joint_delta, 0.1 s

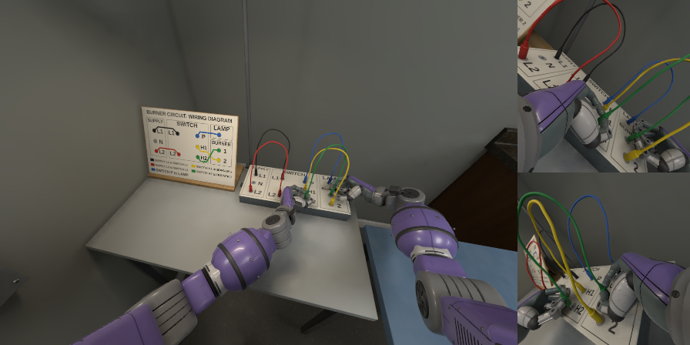R joints 37 27 11 54 90 -71 -18, 524 -287 66, 3 89 -45, 100 -3 1, 0, tips 17 35 106, 19 56 109, 6 45 62, -10 43 56. L joints 39 -1 -58 73 -34 -29 142, 513 -201 71, 34 -89 -32, -92 -39 10, 2, tips 19 -34 107, 19 -56 108, 6 -45 62, -10 -43 56. Torso joints 511. Base. Head -3 44. Camera 117 -4 570, 72 -4 -69, -5 -100 0

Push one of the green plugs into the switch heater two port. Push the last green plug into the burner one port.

R502501500498500499499500t501514493i502486492m500500500r500500500 L531517464518587445440498t500491496i502510494m500501501r500500500 B500500500 E500500
